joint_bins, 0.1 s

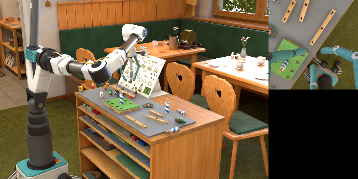R joints 110 86 -76 102 -84 116 19, 411 -466 1018, 0 0 -100, -100 2 0, 39, tips 0 -26 200, 23 13 199, -23 13 199. Torso joints 247. Base. Camera -803 -2014 1628, 59 74 -32, 78 -63 0

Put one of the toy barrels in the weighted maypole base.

128 128 128 128 128 128 128 58 128 128 128 128 128 128 128 128 128 128 126 153 131
